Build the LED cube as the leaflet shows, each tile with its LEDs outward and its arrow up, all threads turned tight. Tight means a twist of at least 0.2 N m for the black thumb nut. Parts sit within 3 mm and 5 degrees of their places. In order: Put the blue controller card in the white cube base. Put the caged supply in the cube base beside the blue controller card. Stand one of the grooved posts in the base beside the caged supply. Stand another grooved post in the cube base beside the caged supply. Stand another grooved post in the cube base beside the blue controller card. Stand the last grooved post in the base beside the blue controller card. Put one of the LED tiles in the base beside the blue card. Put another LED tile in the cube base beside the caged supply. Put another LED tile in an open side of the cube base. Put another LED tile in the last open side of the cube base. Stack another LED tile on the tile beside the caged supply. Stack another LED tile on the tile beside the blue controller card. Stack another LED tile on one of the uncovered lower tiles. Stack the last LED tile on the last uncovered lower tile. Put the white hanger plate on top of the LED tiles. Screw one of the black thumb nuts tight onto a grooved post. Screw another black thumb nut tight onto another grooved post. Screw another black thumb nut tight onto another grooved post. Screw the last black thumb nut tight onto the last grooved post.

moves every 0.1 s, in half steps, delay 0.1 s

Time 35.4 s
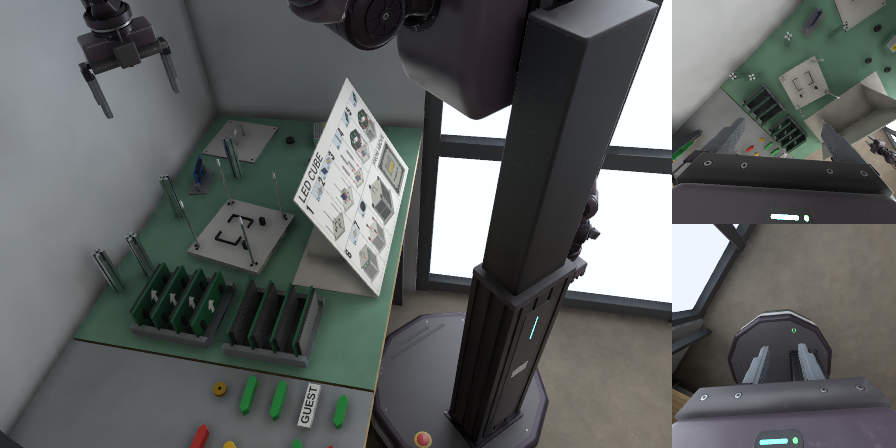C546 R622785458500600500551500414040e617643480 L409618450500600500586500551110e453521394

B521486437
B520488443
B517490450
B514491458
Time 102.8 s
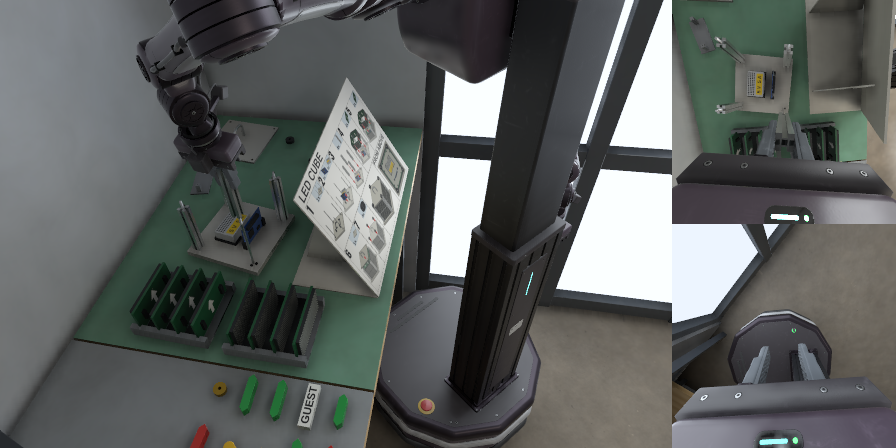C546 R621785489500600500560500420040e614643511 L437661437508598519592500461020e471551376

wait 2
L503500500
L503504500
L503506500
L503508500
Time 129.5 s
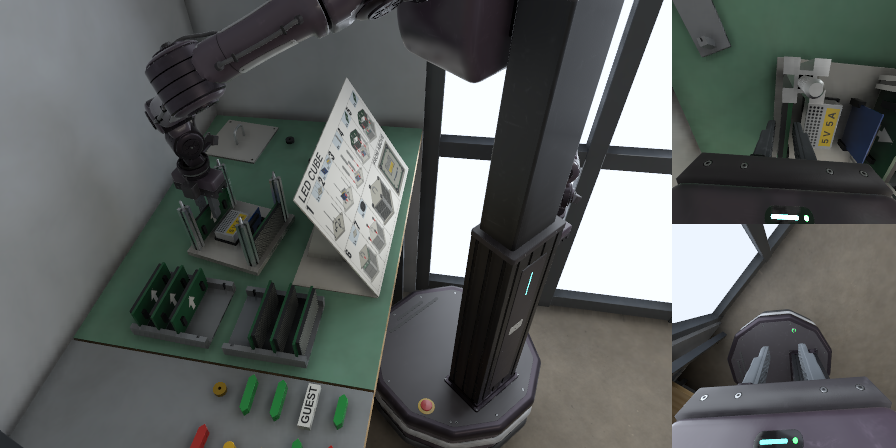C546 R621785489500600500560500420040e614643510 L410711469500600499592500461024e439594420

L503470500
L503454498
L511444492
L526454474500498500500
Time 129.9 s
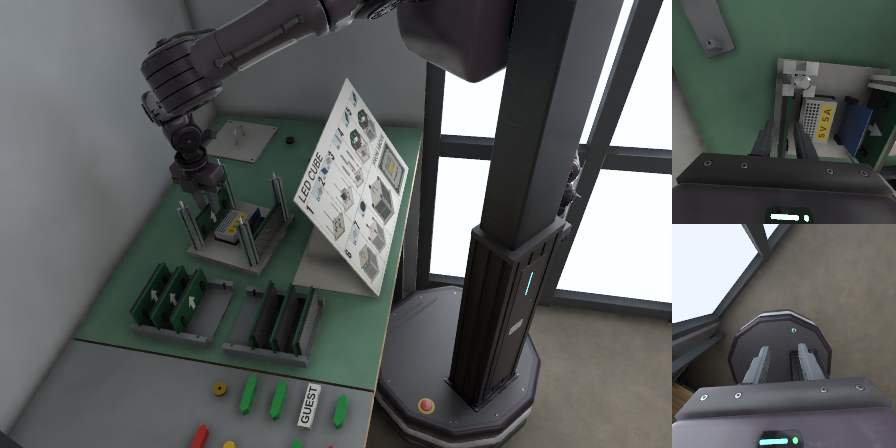C546 R621785489500600500560500420040e614643510 L410706469500600499592500461028e439591417

L542474453500496500500
L547486425500494500500
L541490402500494500500
L520492390502492499500
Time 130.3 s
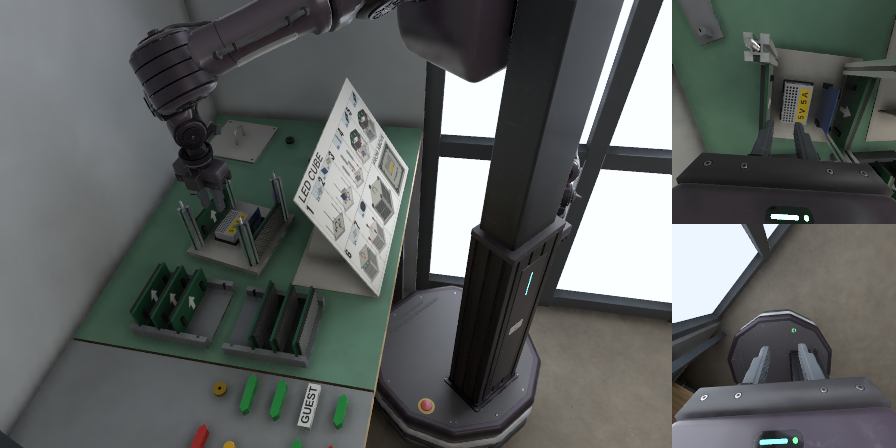C546 R621785489500600500560500420040e614643510 L417699458499600499593500464028e442583406

L494492389502492499500
L472492392500492500500
L462492395500492500500
L460492396500492500500
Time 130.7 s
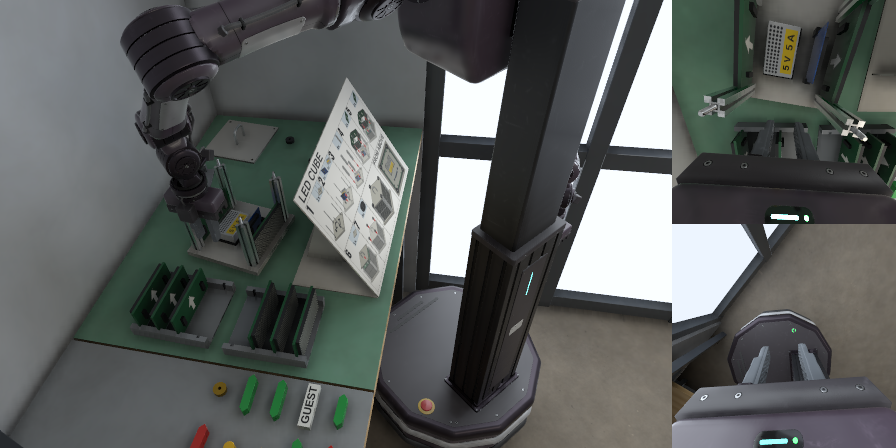C546 R621785489500600500560500420040e614643510 L417697434500600500595500469028e446571395

L464492401500494500500
L475496417500494500500
L489506437
L495516465500498500500
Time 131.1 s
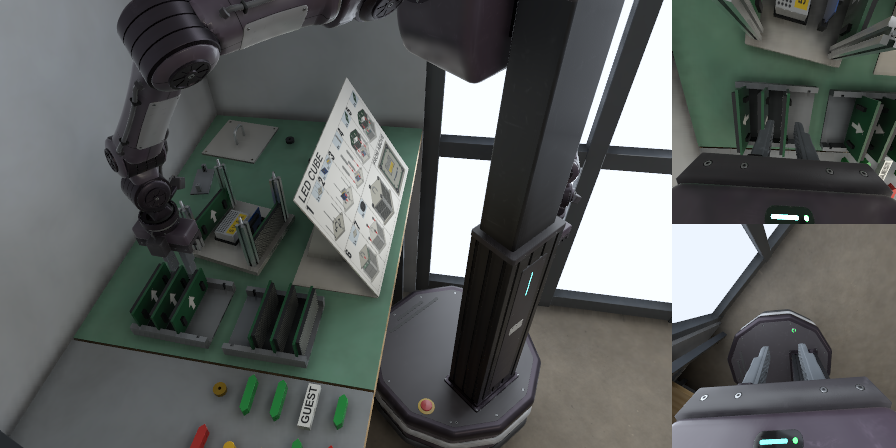C546 R621785489500600500560500420040e614643510 L409697413500600500597500474028e449566392

L501522487
L502514499
hold
hold
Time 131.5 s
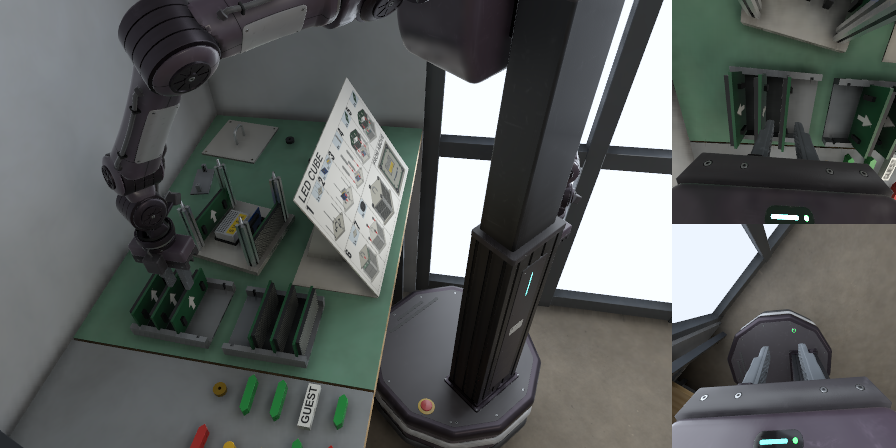C546 R621785489500600500560500420040e614643510 L408700408501600500597499475028e448568393

hold
L502512499
L502528499
L503544500
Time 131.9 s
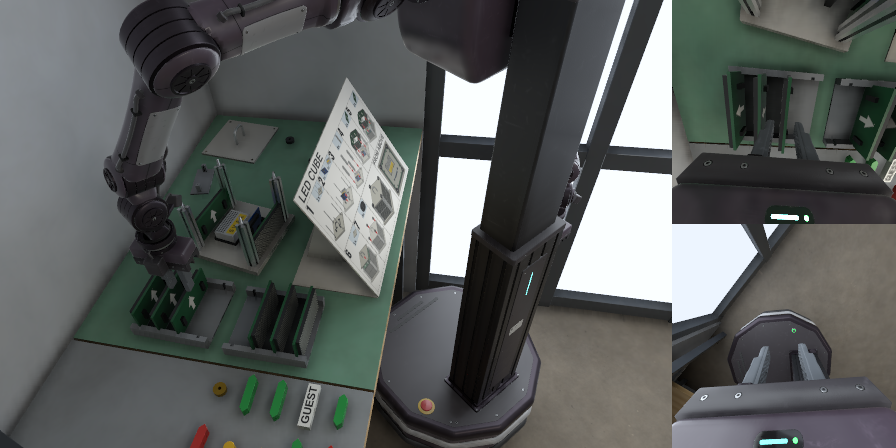C546 R621785489500600500560500420040e614643510 L408703408500600500597500475028e448569394

L503554500
L503546500
L503528500500500503500
L503510500
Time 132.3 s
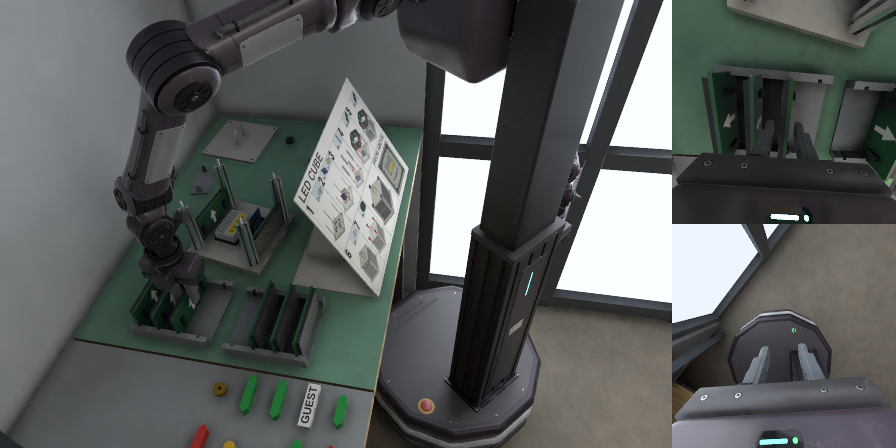C546 R621785489500600500560500420040e614643510 L408713408501600500597499475028e446578397

L504500499
hold
hold
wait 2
L501498502
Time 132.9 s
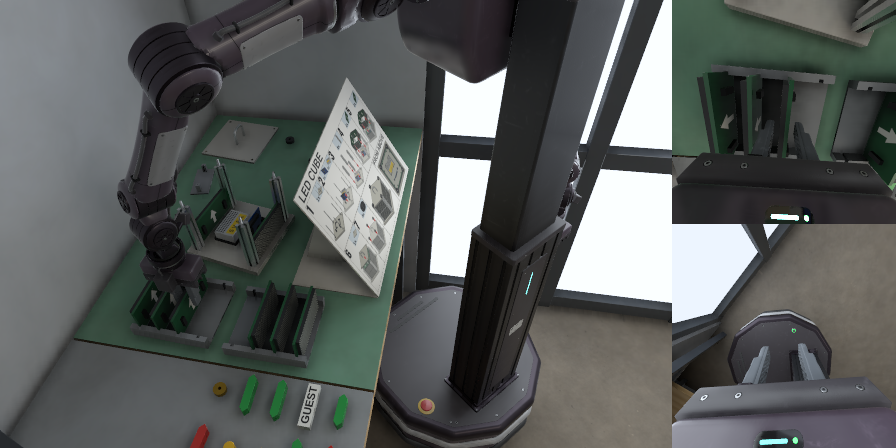C546 R621785489500600500560500420040e614643510 L408714408500600500597500475028e445579398

hold
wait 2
L502498499500498500472
hold
L503498500500500500500
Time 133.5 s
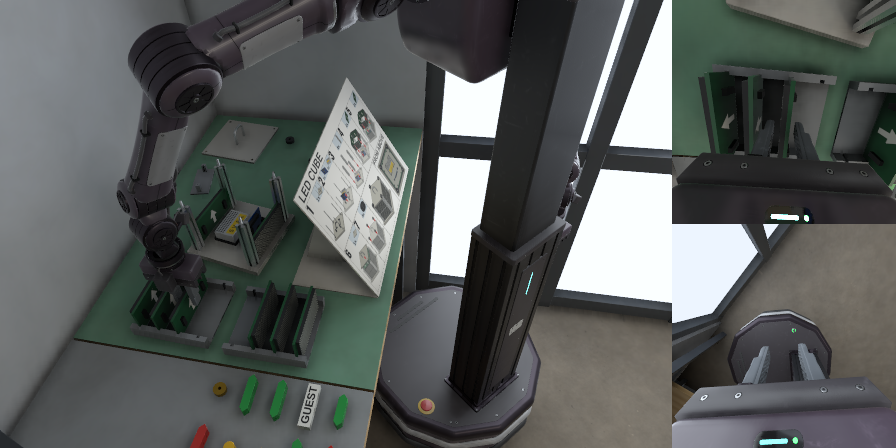C546 R621785489500600500560500420040e614643510 L408714408500600500597500476028e445579398

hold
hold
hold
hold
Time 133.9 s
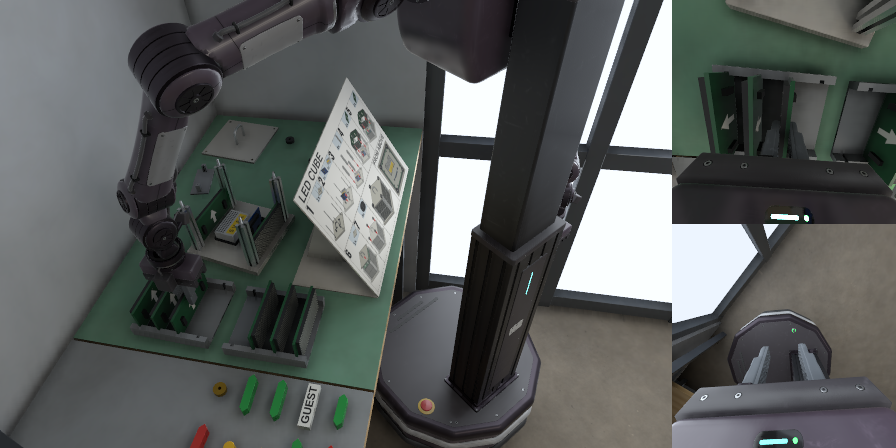C546 R621785489500600500560500420040e614643510 L408714408500600500597500476011e445579398

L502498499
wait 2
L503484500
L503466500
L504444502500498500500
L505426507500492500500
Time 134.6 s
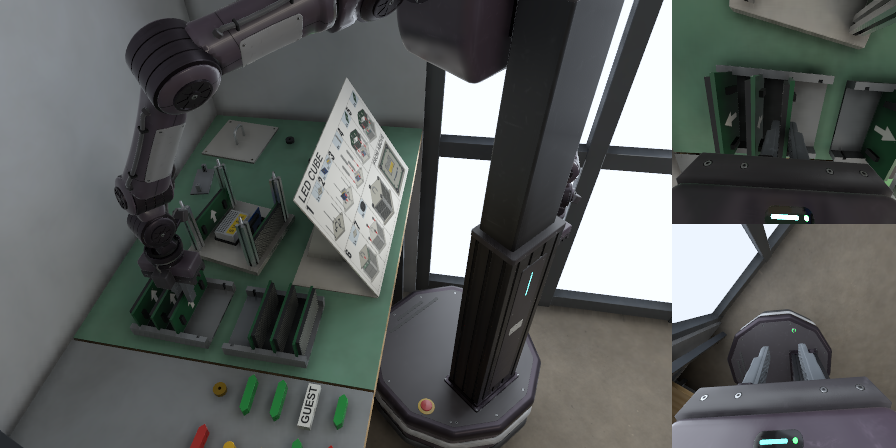C546 R621785489501600500560500420040e614643510 L408711408500600500597500476012e446576397

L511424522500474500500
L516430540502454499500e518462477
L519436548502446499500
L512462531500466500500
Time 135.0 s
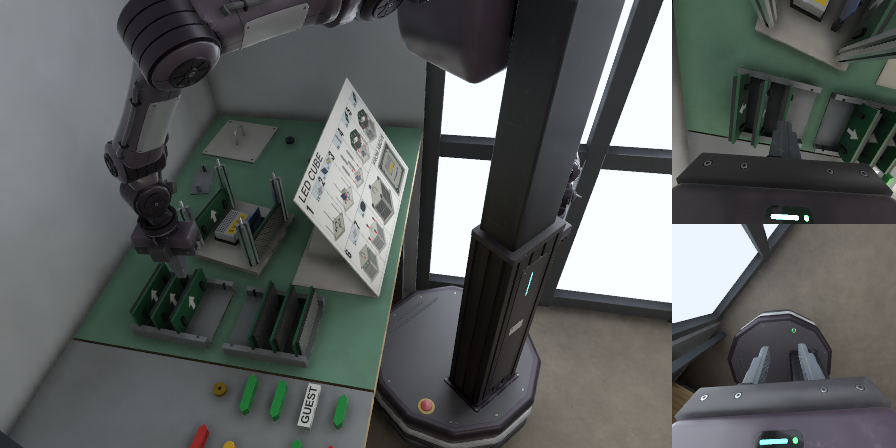C546 R621785489500600500560500420040e614643510 L409695413500600500600500495000e450565391

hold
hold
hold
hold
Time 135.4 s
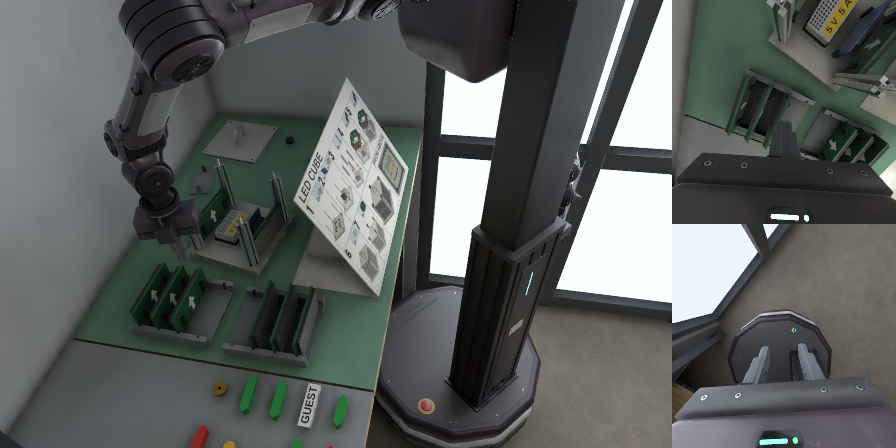C546 R621785489500600500560500420040e614643511 L410690417500600500599500510000e451563390

L501500494500506500523
L499504488500514500500
L495512476500526500500
L491520467500538500500
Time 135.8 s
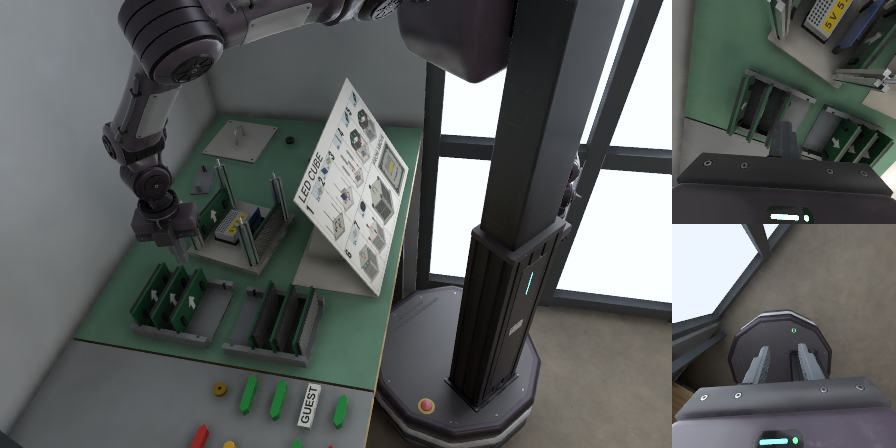C546 R621785489500600500560500420040e614643511 L410691415500600500600500505000e451563390

L492528464500538500500
L494530470501530502500
L498528484500518500500
L500522497
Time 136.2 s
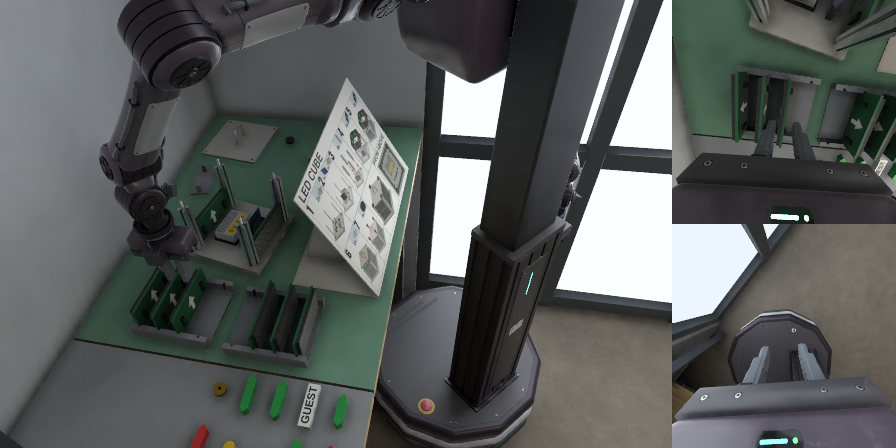C546 R621785489500600500560500420040e614643511 L408697408500600500598500479023e449566392

L503512500
hold
hold
hold
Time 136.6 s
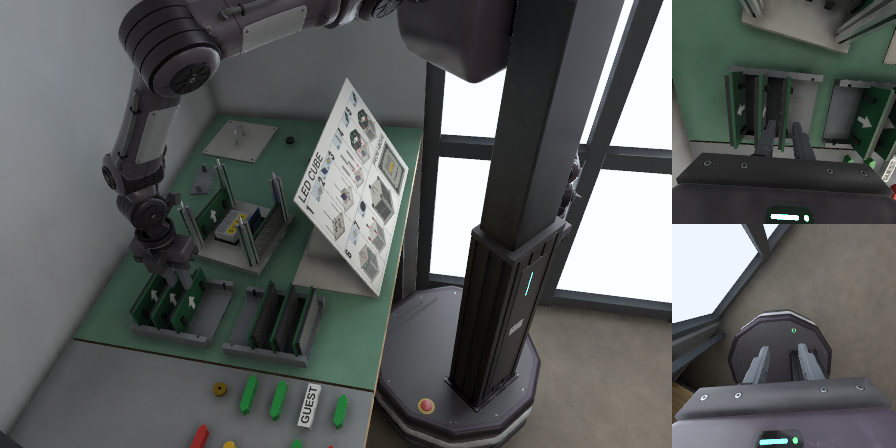C546 R621785489500600500560500420040e614643511 L408700408500600500597500476023e448569393

hold
L502510499
L502528499501500502500
L503546500
L504554502
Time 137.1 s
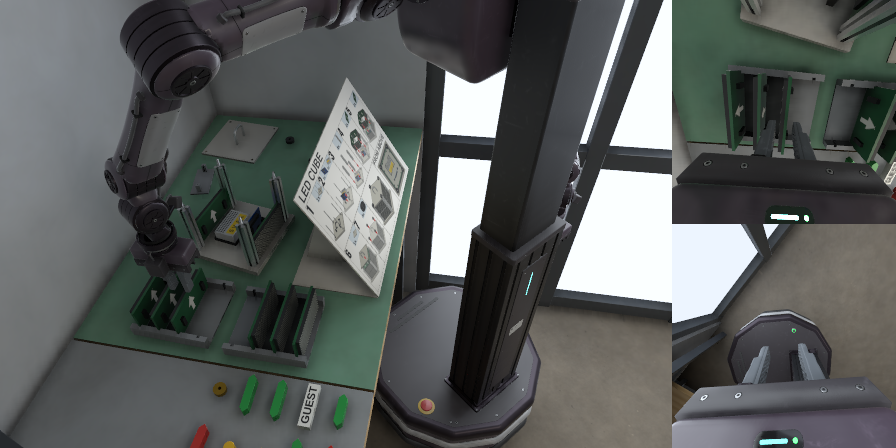C546 R621785489500600500560500420040e614643511 L408704408500600500597500476023e447571394

L503544500
L503526500
L503512500
L503502500
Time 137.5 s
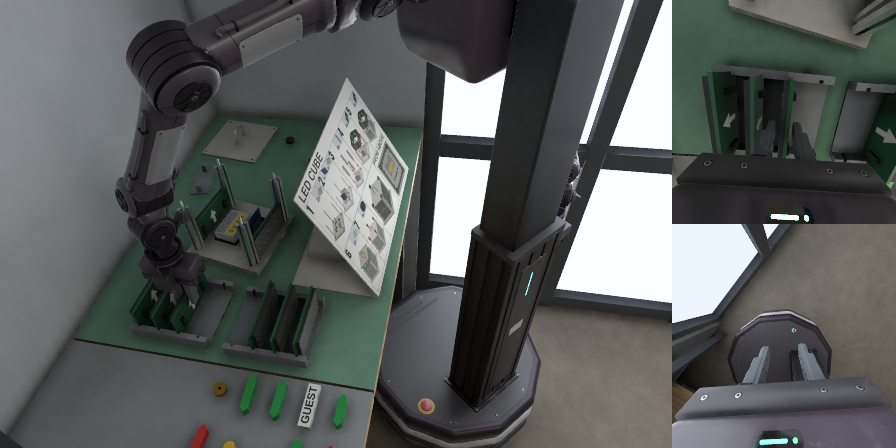C546 R621785489500600500560500420040e614643511 L408713408500600500597500476023e445578398

hold
hold
L502498499500502500477
hold
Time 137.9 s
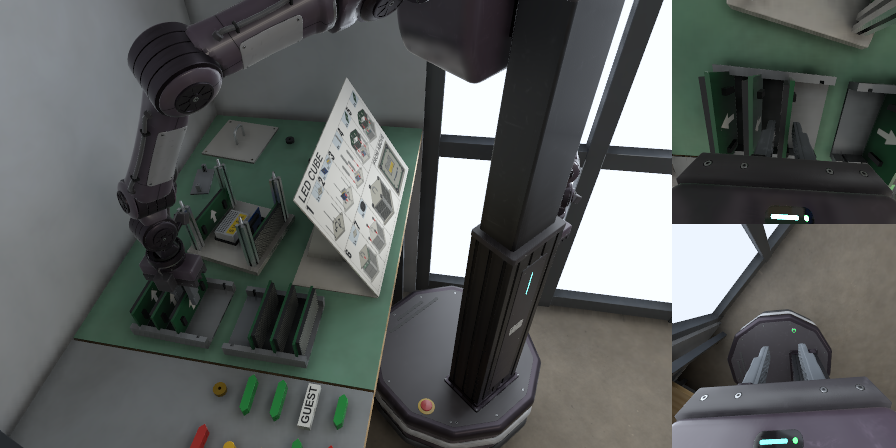C546 R621785489500600500560500420040e614643511 L408714408500600500597500476023e445579398

hold
hold
hold
hold
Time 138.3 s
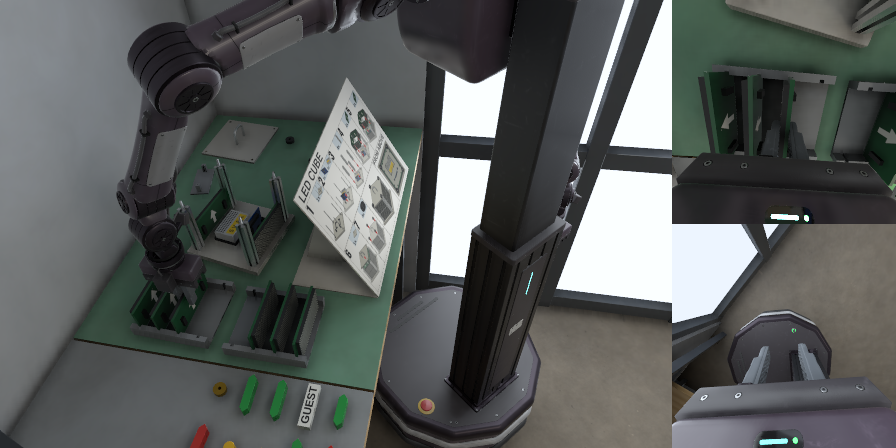C546 R621785489500600500560500420040e614643511 L408714408500600500597500475011e445579398

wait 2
L503484500
L503466500500498500500
L504442502500496500500
L505426507500492500500
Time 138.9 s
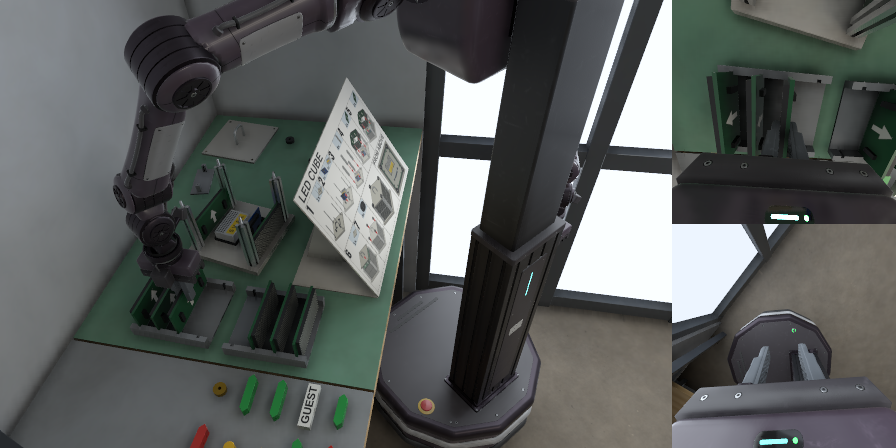C546 R621785489500600500560500420040e614643511 L408709408500600500597500476011e446576397

L511424522500474500500
L516430540500454500500
L522424558500436500500
L526414567500424500500
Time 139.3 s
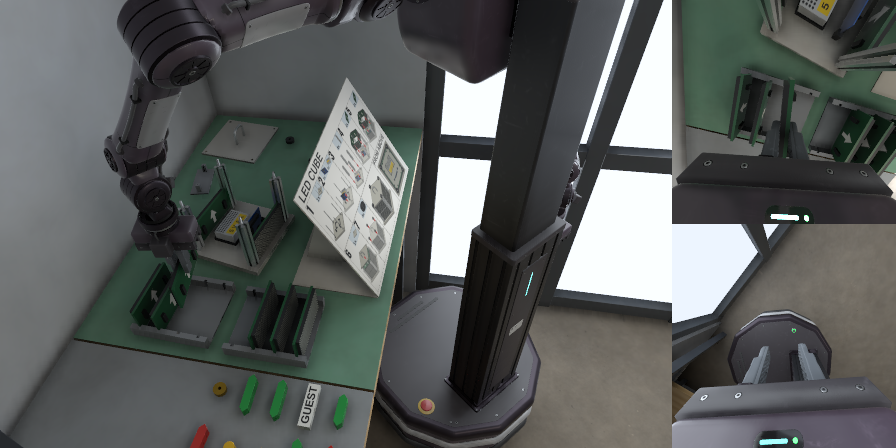C546 R621785489500600500560500420040e614643510 L410693415499600500600501502011e450565392

L528410571500418500500
L528412571502418499500e521490481
L526428567500420497500
L524448564500424497500
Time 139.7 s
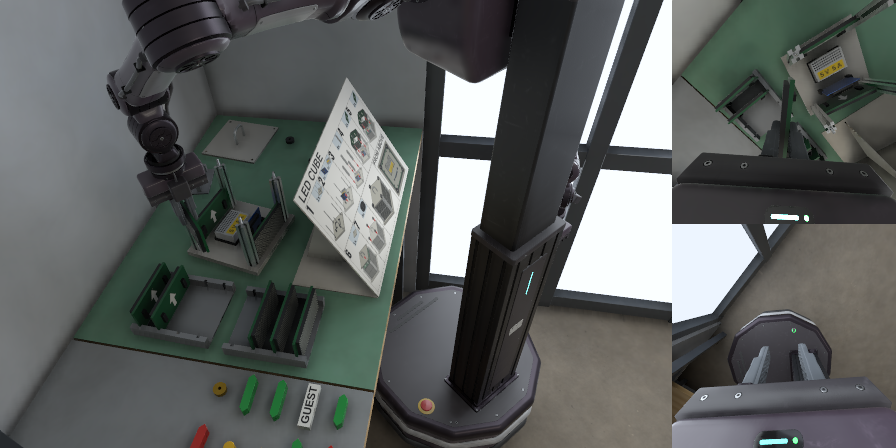C546 R621785489500600500560500420040e614643510 L415673430499600500580501560011e455558387

L521474557500434500500
L518496549500444500500
L513518532500464500500
L509534516500482500500
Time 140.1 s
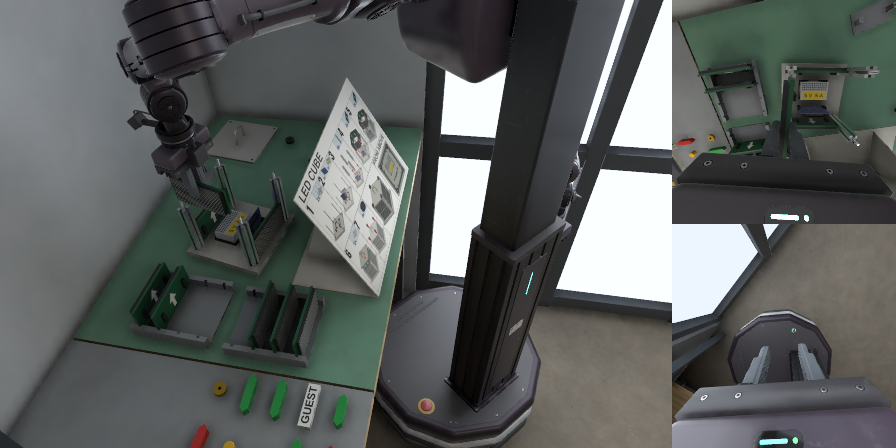C546 R621785489500600500560500420040e614643510 L419670442500600500544500590011e453561388

L506536505
L503526500
L503512500
L504502499
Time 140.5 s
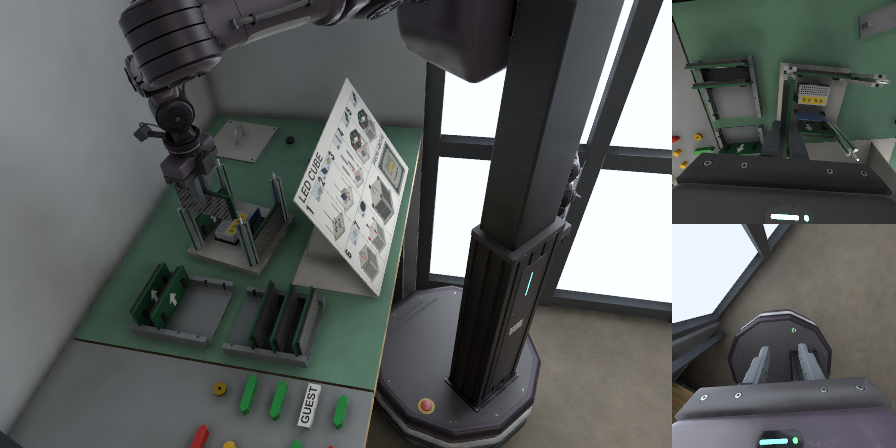C546 R621785489500600500560500420040e614643510 L420677443500600500540500592011e450565391

hold
hold
hold
L502498499
L502500499
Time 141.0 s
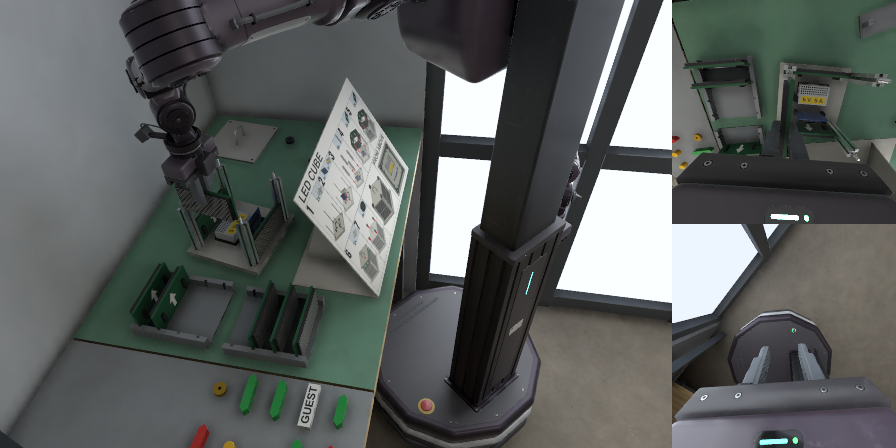C546 R621785489500600500560500420040e614643510 L420677443500600500540500592011e450565391

hold
L504504499500498500500
L504506499
L503506500
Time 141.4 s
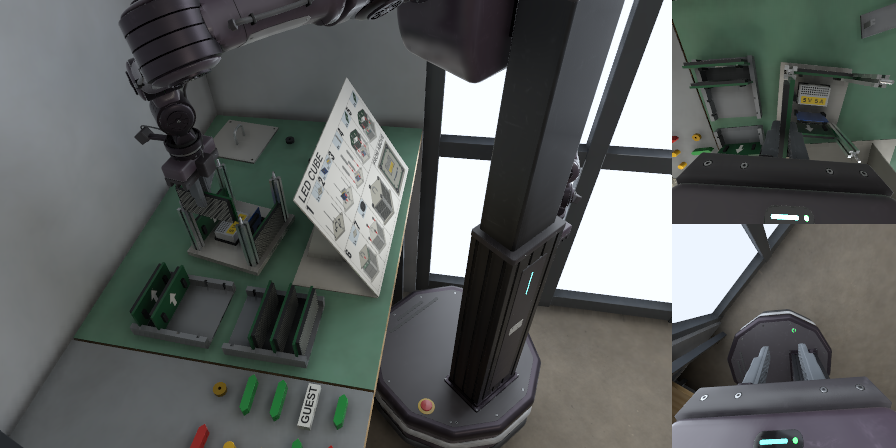C546 R621785489500600500560500420040e614643510 L420678443500600499539500592011e450565391

L503506500
L503506500
hold
hold
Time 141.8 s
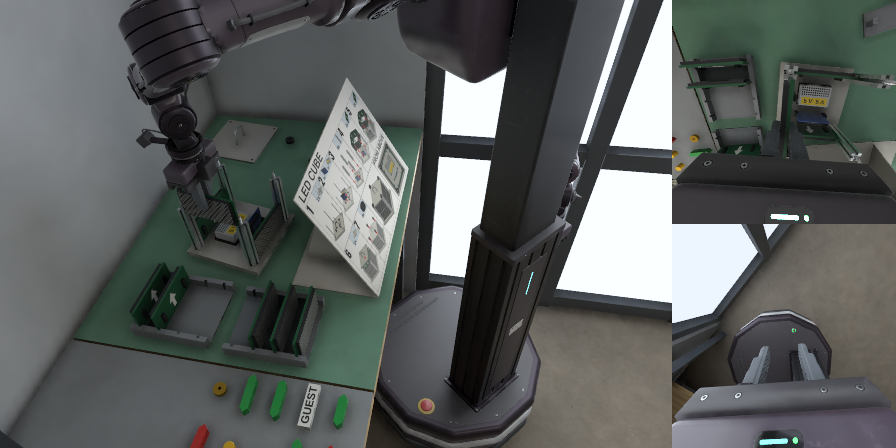C546 R621785489500600500560500420040e614643510 L420680443500600500539500592011e449566392

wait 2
L502508499
L502522499
L503542500
L503558500
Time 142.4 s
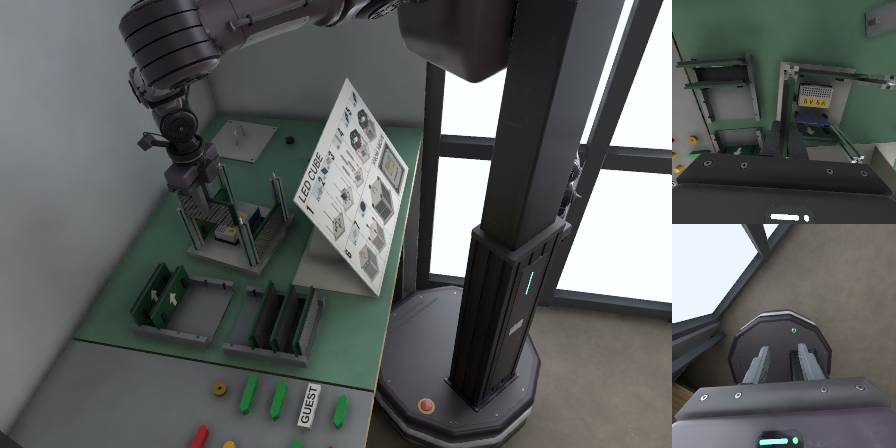C546 R621785489500600500560500420040e614643510 L420682443500600500539500592011e448567393

L502566499
L503568498
L504568499
L504564499
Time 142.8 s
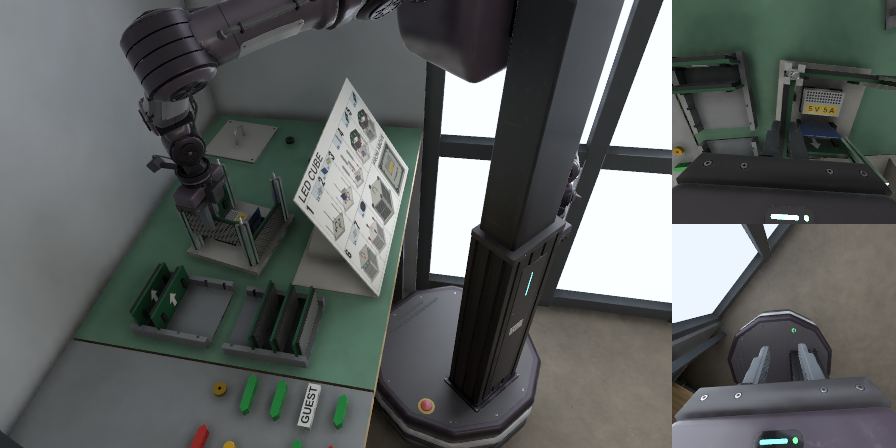C546 R621785489500600500560500420040e614643510 L420697443501600500539500592011e445574398

L502550499
L502534499
L504520499
L504512499
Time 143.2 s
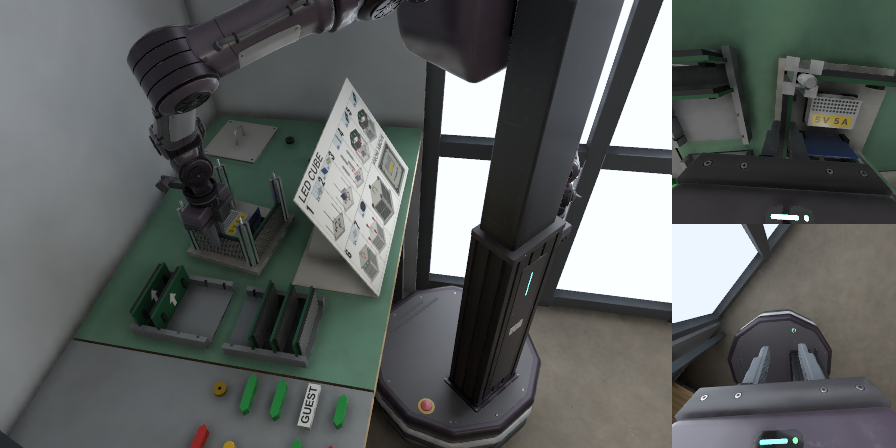C546 R621785489500600500560500420040e614643510 L420709443500600500539500592011e443581402

L502504499
L503500500
hold
hold
L503500500500500500513
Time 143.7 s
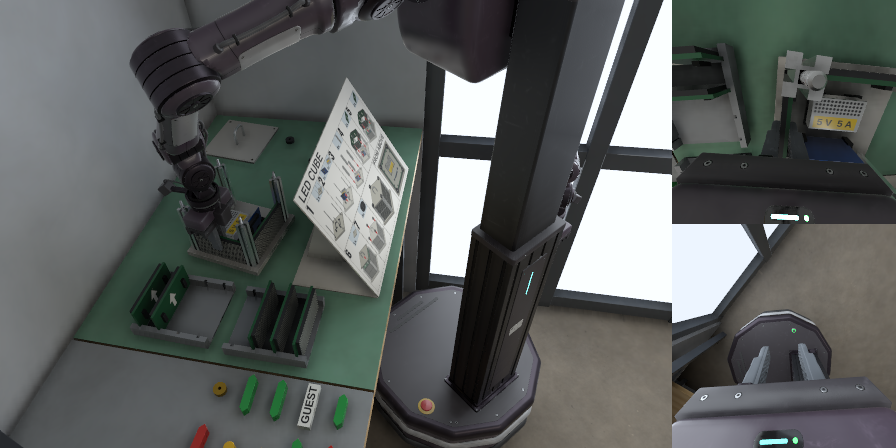C546 R621785489500600500560500420040e614643510 L420711443500600500539500592011e443583403

hold
hold
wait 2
L502498499
hold
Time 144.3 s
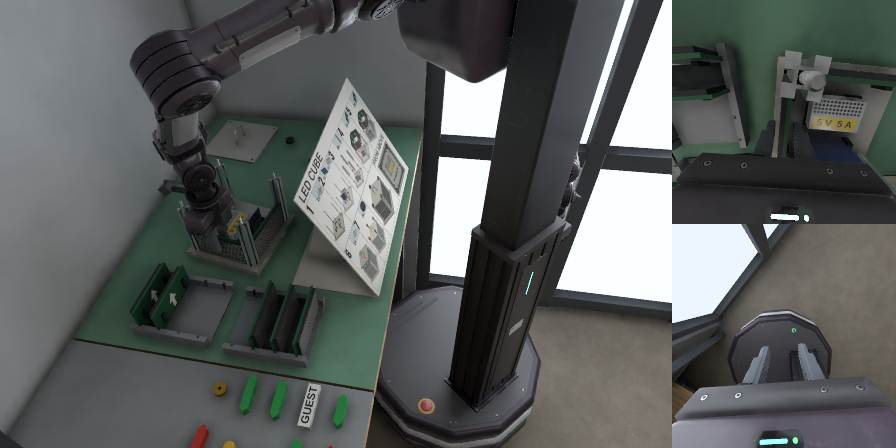C546 R621785489500600500560500420040e614643510 L420711443500600500539500592024e443583403

hold
hold
L503484500500500500504
L502468499500502500500
L499452496500506500500
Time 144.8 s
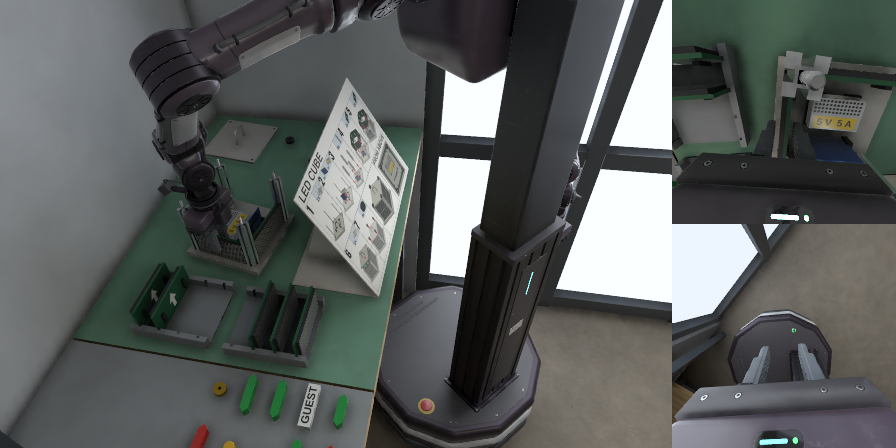C546 R621785489500600500560500420040e614643510 L420710443500600500539500592024e443582403

L496444491500512500500
L485458476500528500500
L475478459500548500500
L463486445500568500500
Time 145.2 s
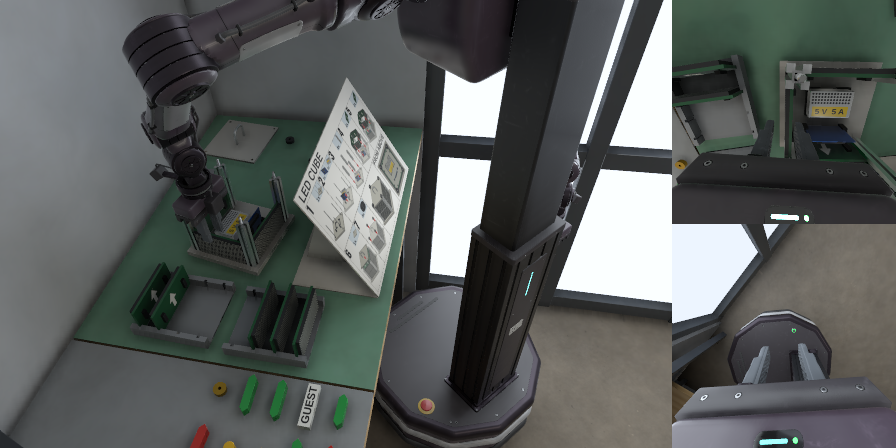C546 R621785489500600500560500420040e614643510 L418700440500600500550500587028e445575398

L455490434500582500500
L452490429500588500500
L453488428500590500500
L454486432501586502500
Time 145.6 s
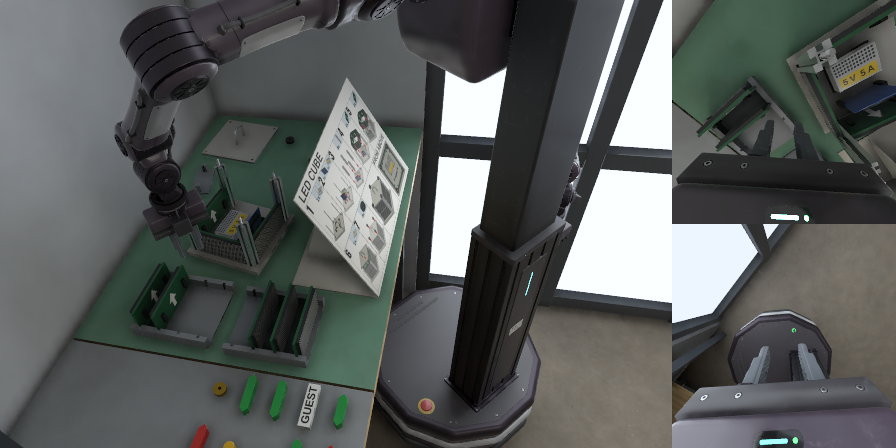C546 R621785489500600500560500420040e614643510 L408698427500600500590500544028e446572396

L460490437500580500500
L468496452500564500500
L478504466500544500500
L489516481500524503500
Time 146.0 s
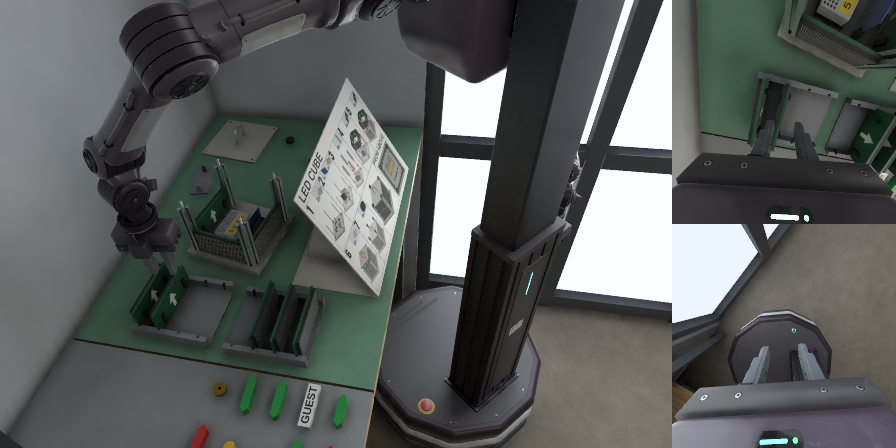C546 R621785489500600500560500420040e614643510 L399696413501600500599499487028e447571395

L498522494500508503500
L502514499500502500500
hold
hold
